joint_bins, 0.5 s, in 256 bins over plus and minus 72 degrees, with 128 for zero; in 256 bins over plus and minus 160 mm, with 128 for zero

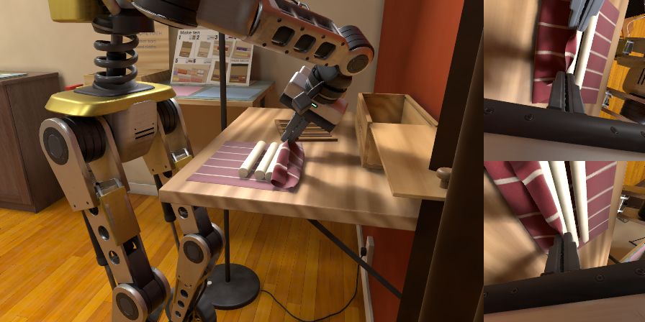R joints 71 0 -97 56 -68 84 -49, 376 65 66, -55 19 -82, -83 -25 50, 2. L joints 49 51 -71 98 102 -74 -31, 352 147 65, -32 -52 -79, -83 -25 50, 2. Torso joints 446. Base. Camera 645 -569 271, -48 80 -35, 86 51 -1

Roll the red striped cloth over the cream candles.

131 114 131 99 132 142 117 0 133 125 130 121 130 122 126 39 128 128 128 128
